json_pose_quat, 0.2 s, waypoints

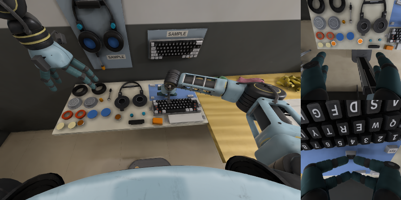R 542 -145 25, 35 -5 -93, 12 99 -1, 8, tips 19 -12 109, 19 13 109, -19 7 108, -19 -7 108. L 396 240 302, 0 0 -100, 0 -100 0, 112, tips 19 66 131, 19 -66 131, -19 -66 131, -19 66 131. Camera 126 -5 557, 57 -4 -82, -8 -100 0
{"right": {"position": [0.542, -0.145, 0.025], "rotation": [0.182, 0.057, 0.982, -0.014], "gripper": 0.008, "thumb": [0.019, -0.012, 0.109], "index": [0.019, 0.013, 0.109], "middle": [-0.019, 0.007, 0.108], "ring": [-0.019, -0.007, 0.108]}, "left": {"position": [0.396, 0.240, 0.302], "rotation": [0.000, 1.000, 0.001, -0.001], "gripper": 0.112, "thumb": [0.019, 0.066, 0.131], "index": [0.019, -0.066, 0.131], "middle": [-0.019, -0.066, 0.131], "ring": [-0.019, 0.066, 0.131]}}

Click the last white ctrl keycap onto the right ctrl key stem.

{"right": {"position": [0.542, -0.145, 0.027], "rotation": [0.181, 0.057, 0.982, -0.012], "gripper": 0.000, "thumb": [0.019, -0.009, 0.108], "index": [0.019, 0.008, 0.107], "middle": [-0.019, 0.006, 0.107], "ring": [-0.019, -0.006, 0.107]}}
